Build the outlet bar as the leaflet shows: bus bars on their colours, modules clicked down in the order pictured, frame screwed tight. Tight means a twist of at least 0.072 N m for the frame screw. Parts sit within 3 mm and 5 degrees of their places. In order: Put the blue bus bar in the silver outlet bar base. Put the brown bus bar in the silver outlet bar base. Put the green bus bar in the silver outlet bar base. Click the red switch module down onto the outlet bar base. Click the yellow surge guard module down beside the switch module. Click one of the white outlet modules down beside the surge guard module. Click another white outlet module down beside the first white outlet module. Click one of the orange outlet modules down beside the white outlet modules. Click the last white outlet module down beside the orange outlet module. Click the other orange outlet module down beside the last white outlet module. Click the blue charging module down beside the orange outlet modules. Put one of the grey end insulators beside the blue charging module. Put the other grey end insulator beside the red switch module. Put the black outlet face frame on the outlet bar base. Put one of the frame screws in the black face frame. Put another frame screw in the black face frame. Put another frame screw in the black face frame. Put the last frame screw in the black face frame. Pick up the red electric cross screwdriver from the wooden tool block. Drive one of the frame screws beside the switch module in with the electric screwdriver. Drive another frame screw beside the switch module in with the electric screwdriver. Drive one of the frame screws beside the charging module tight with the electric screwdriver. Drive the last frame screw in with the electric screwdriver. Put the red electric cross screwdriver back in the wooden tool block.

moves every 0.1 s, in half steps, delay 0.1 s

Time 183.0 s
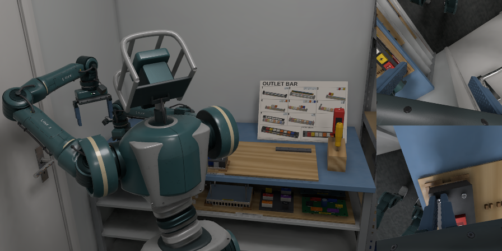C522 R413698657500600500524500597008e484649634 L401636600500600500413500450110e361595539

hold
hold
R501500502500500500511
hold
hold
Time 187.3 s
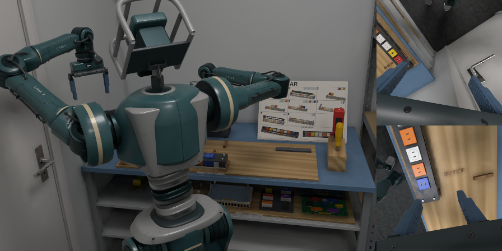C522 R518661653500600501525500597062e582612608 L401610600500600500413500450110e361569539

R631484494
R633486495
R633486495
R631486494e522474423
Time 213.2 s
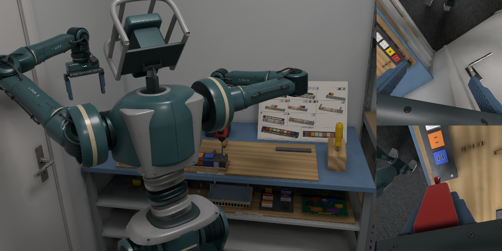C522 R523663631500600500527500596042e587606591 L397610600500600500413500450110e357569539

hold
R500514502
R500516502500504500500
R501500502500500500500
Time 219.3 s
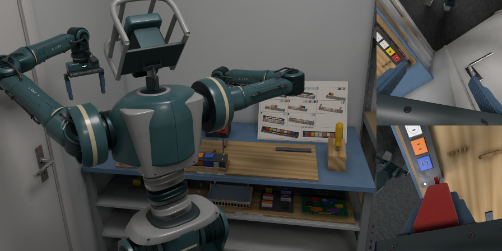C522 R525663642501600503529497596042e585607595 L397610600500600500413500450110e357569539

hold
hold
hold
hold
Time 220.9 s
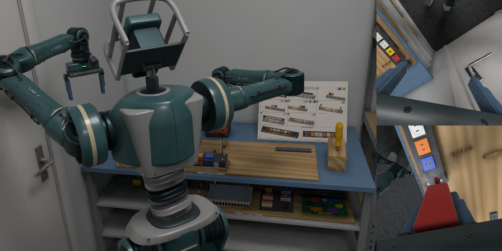C522 R524663641498600500531500595042e585607595 L397610600500600500413500450110e357569539

hold
hold
R502516499
R501508496
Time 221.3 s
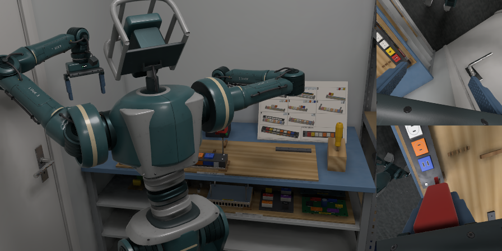C522 R525663642500600503531497595042e585607595 L397610600500600500413500450110e357569539

R499498496
R500486494
R500474494
R498466485496492501500
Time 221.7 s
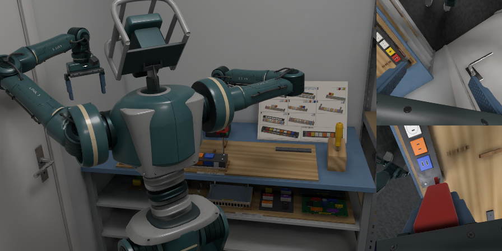C522 R525661642500600501531499595042e585607596 L398610600500600500413500450110e358569539

R497466481500486502500
R500478485500488500500
R500492494
hold
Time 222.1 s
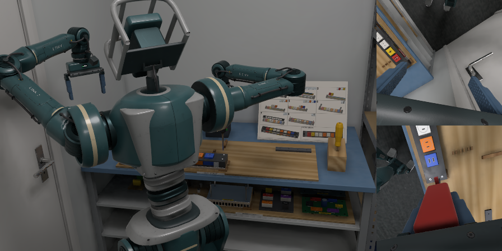C522 R524656639500600501524499597042e586607594 L398610600500600500413500450110e358569539

hold
R500502500
R502512509
R504522517
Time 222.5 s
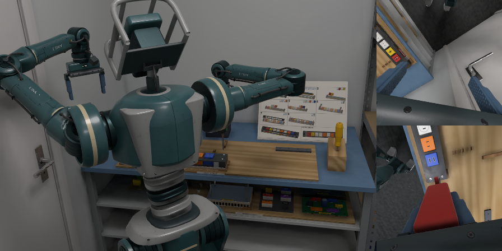C522 R524656639500600500524500597042e586607594 L398610600500600500413500450110e357569539

R502522515
R501516504
R500512500
R500512498500502500500
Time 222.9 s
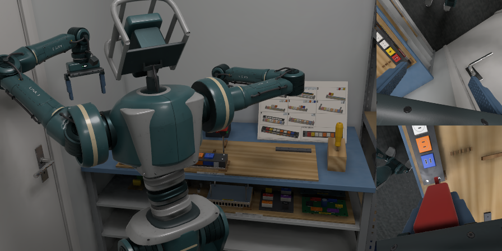C522 R525661641500600500524500597042e585607595 L398610600500600500413500450110e357569539

R500514500
R500514500
R498516500
R500516500500502502500
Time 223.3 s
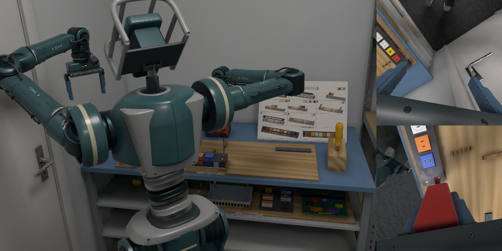C522 R525663641501600501524499597042e585607596 L397610600500600500413500450110e357569539

R500518500
hold
R501500502500500500500
hold
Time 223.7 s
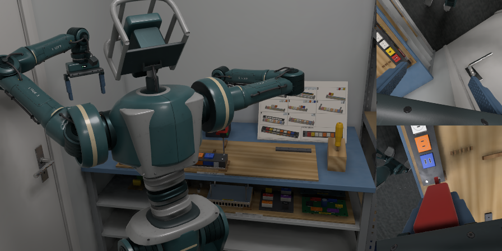C522 R525663641501600500524499597042e585607596 L397610600500600500413500450110e357570539

hold
hold
hold
R500500500500498500500
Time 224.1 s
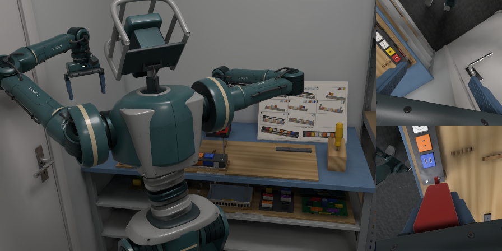C522 R525663641501600500522500598042e585607596 L397610600500600500413500450110e357569539

R500498500500492500500
R500492500
R500482500
R500472500
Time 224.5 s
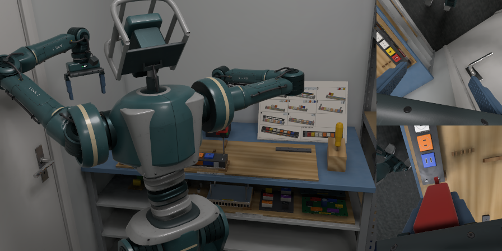C522 R525662641500600500519500598042e585607596 L398610600500600500413500450110e357569539

R508470500
R551476503
R598484504502502500500
R625492505502504500500
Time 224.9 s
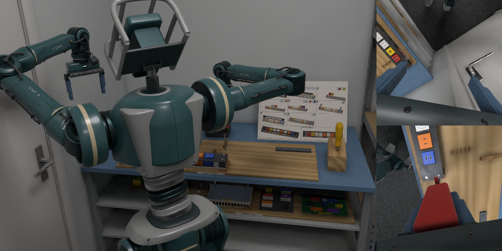C522 R532657642501600500519500598042e588603587 L397610600500600500413500450110e357569539

R629494506500504500500e516476421
R628494508500504498500e510488435
R628494508500504498500
R630496508500504500500
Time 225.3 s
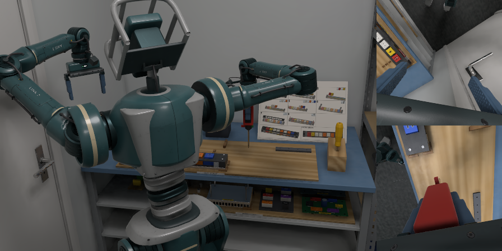C522 R559656643500600501522499598042e591599572 L398610600500600500413500450110e357569539

R630496508500504500500
R630494508500504498500e502502486
R630494508500504498500
R629494510500506498500
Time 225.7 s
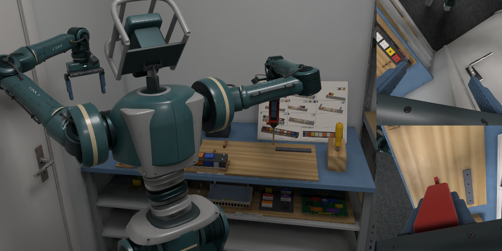C522 R586655645500600500525500597042e591599569 L398610600500600500413500450110e357569539

R630494508
R629496506500504498500
R624496498500504498500
R612496491500504498500e499514537
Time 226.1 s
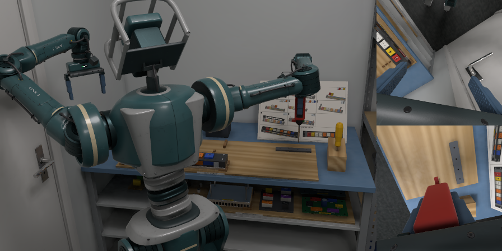C522 R614655645500600500528500596042e590600574 L398610600500600500413500450110e357569539

R597498485
R581500483
R564498485
R535498492
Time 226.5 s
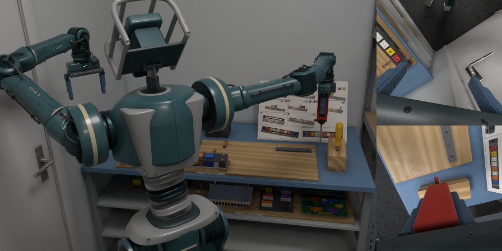C522 R633655642500600501529499596042e590602580 L398610600500600500413500450110e357569539

hold
hold
hold
hold
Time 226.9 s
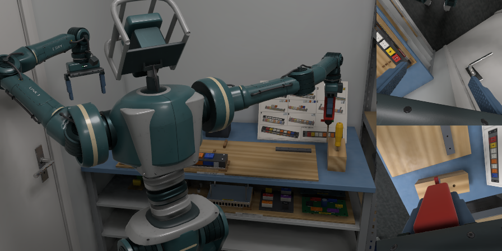C522 R636655641500600501529499596042e589602581 L398610600500600500413500450110e357569539

hold
B500498500
B500491500
B500482500
B500475500
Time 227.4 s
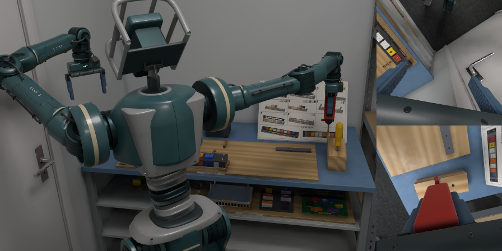C522 R639654643501600501529499596042e592602583 L400610601500600500413500450110e360569540

B500473500
B500474500
B501479500
B501488500
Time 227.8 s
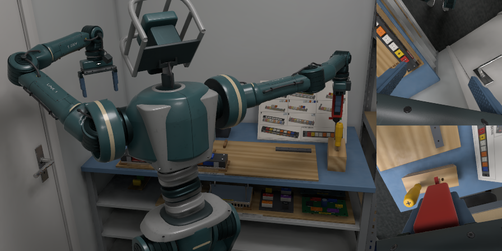C522 R649655648500600501529499596042e602602588 L410610607500600500413500450110e370569546

hold
hold
hold
hold
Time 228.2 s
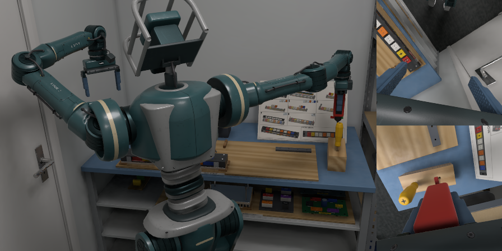C522 R649654649500600501529499596042e602602589 L410610607500600500413500450110e370569546

hold
hold
hold
hold
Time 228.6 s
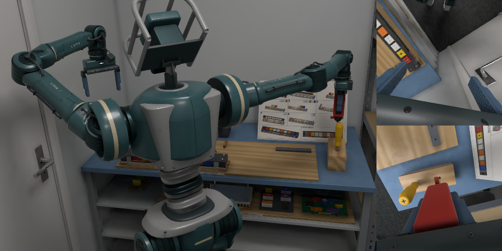C522 R649655649500600501529499596042e602602589 L410610608500600500413500450110e370569546

R502502500
R502508499
R502510499
R502508499
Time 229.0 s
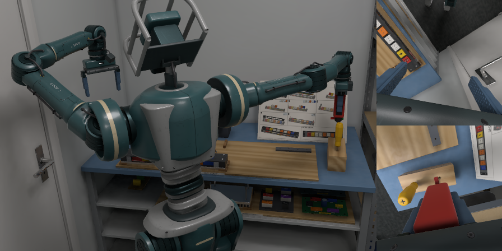C522 R649656649500600501529499596042e602603589 L411610608500600500413500450110e370569546

R502508499
R500510500
R500510500
R498508500
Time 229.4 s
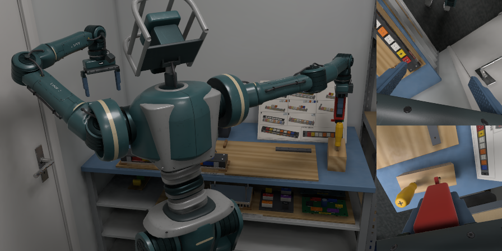C522 R650659649500600501529499596042e602603589 L411610608500600500413500450110e370569546

R500508500
R500508500
hold
hold
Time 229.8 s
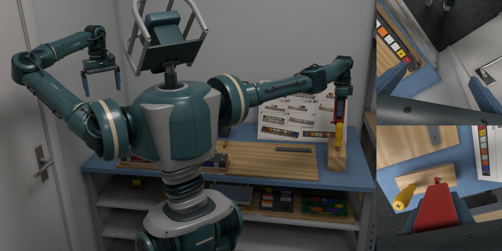C522 R650661649500600501529499596042e602604589 L411610608500600500413500450110e370569546

hold
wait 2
R500528498
R499554498
R498562500
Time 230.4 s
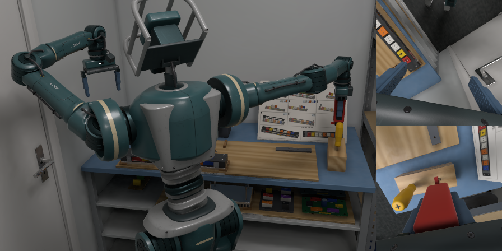C522 R650665649500600501529499596042e603605589 L410610608500600500413500450110e370569546

R498550500
R498534500
R498518500
R499506498
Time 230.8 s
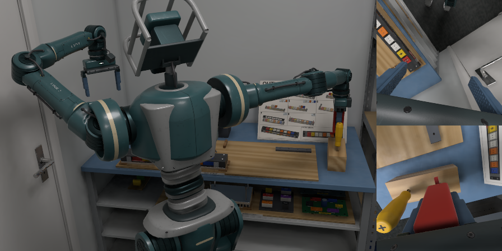C522 R650674649501600501529499596042e603607590 L411610608500600500413500450110e370569546

R499502498
hold
hold
R500498500500500500500
